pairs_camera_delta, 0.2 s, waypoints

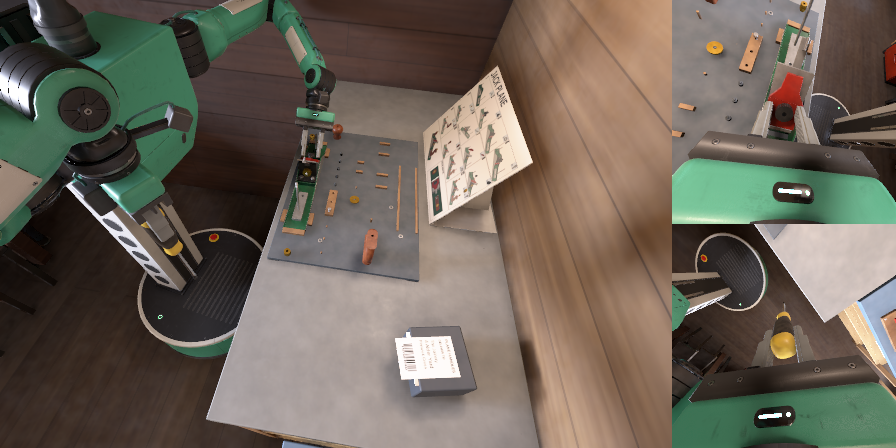R -263 1 457, -4 58 81, 78 53 -33, 28. L -75 -214 941, -14 98 14, -99 -13 -7, 33. Base. Camera 716, 4 -59 -81

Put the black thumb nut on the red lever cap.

R: position x=+0 y=+0 z=+0 rotation rx=+0.1 ry=+0.0 rz=+0.0 grip=-28 | L: position x=-1 y=-1 z=+0 rotation rx=+2.9 ry=-18.0 rz=-2.8 | base forward=+0 left=+0 turn_left=+0.0
